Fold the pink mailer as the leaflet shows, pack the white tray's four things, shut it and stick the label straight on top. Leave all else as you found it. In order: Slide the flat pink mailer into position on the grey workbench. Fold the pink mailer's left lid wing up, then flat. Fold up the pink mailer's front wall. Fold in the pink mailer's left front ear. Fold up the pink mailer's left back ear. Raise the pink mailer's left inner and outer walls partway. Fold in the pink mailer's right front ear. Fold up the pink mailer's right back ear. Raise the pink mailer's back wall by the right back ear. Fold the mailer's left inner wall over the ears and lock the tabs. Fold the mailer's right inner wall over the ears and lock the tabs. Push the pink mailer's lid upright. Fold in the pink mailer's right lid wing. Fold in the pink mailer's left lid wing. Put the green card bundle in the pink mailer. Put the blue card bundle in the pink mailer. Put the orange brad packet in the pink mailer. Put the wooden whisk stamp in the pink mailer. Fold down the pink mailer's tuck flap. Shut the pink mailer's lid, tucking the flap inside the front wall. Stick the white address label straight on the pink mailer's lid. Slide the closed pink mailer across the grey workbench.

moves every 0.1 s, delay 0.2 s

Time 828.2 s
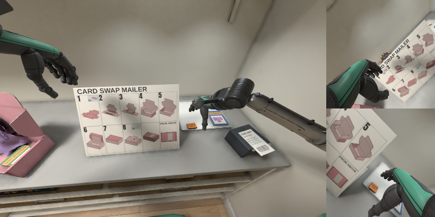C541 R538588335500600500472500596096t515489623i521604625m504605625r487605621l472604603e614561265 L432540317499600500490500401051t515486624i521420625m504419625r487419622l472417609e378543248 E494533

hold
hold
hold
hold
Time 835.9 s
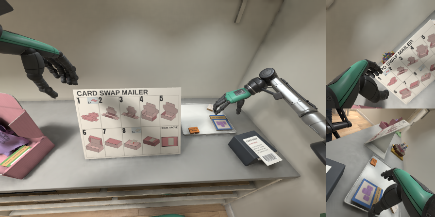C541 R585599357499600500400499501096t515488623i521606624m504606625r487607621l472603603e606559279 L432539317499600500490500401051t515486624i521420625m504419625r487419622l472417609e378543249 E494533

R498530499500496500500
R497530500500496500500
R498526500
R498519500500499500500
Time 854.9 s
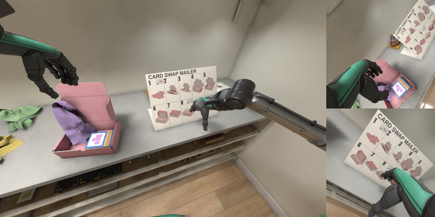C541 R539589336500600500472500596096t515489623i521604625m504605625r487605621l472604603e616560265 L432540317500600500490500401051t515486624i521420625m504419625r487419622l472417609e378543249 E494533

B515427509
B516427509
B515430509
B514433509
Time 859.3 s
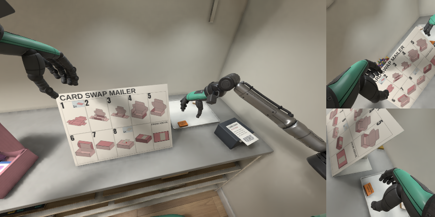C541 R534594352500600500417500555067t515505625i521586625m504588625r487589621l472590608e605565276 L432540317499600500490500401051t515486624i521420625m504419625r487419622l472417609e378543249 E494533

R495507506500480499500l500500501
R496507504501480500500
R497507502501480500500
R497507501500480500500
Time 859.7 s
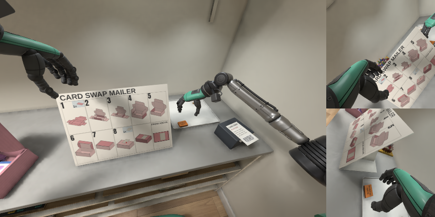C541 R532597355500600500404500529067t515506625i521587625m504588625r487589621l472589609e599566282 L432540317499600500490500401051t515486624i521420625m504419625r487419622l472417609e378543249 E494533

R496507499500479499500
R496507498500479499500
R497508498500480500500
R497507499500480500500
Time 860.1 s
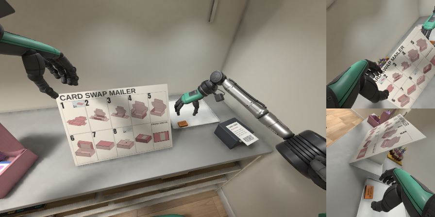C541 R530600354500600500400500499066t515506625i521587625m504588625r487589621l473588610e593567286 L432540317499600500490500401051t515486624i521420625m504419625r487419622l472417609e378543249 E494533

R496508498500480500500
R496507498500481500500
R498504498500488500500
hold
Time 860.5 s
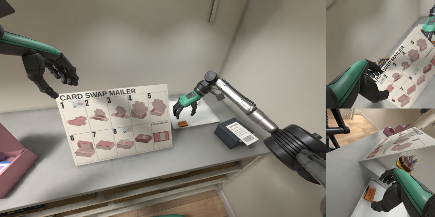C541 R529604354499600500404499471066t515506625i521587625m504588625r487589621l473588610e586566290 L432540317499600500490500401051t515486624i521420625m504419625r487419622l472417609e378543249 E494533

hold
hold
R500500500
R500500501
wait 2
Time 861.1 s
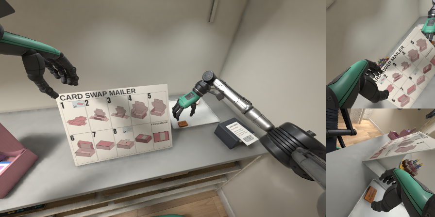C541 R529604354499600500405500467066t515506625i521587625m504588625r487589621l473588610e585566291 L432540317499600500490500401051t515486624i521420625m504419625r487419622l472417609e378543249 E494533

hold
R502513500t500502500i500498500m500499500r500498500l500501500
R503526500t500510500i500494500m500497500
R503529500t500503500i500498500m500499500
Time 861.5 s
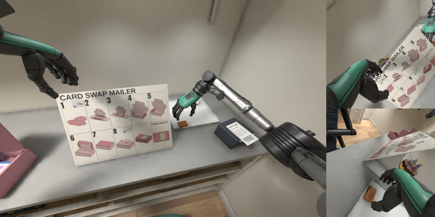C541 R529606354499600500406500467066t515506625i521587625m504588625r488588621l473588610e585566291 L432540317499600500490500401051t515486624i521420625m504419625r487419622l472417609e378543249 E494533

R502523500t500498500i500501500
R501520500
R500517500
R500510500
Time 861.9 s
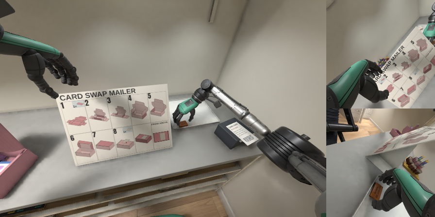C541 R530616354499600500405500467063t515508625i521585625m504586625r488587621l472589609e584570289 L432540317499600500490500401051t515486624i521420625m504419625r487419622l472417609e378543249 E494533

hold
R500500500
hold
Rt500502500i500497500m500497500r500497500l500499500
Rt500507500i500491500m500492500r500491500l500493500
Rt500511500i500489500m500488500r500489500l500489500
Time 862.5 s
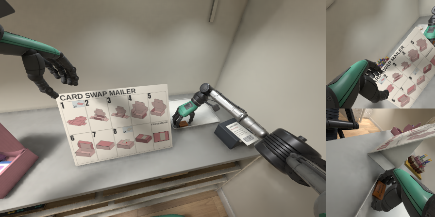C541 R530619354499600500405500467063t515508625i521585625m504586625r488586621l473588609e584571289 L432540317499600500490500401051t515486624i521420625m504419625r487419622l472417609e378543249 E494533

Ri500495500m500495500r500495500
Rt500503500i500497500m500495500r500496500l500497500
Rt501513498i500492499m500497499r500495500l500496500
Rt502530493i500483497m501492498
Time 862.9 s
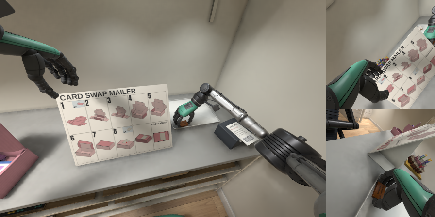C541 R530619354499600500405500467048t515515625i521577625m504578626r488577621l473578609e584571289 L432540317499600500490500401051t515486624i521420625m504419625r487419622l472417609e378543249 E494533

Rt504542485i499477494m501489496
Rt503538488i499478495m500489497r500495499
R500498500t502533490m500487497l500497500
R500488500t502529492i500481496m500488497
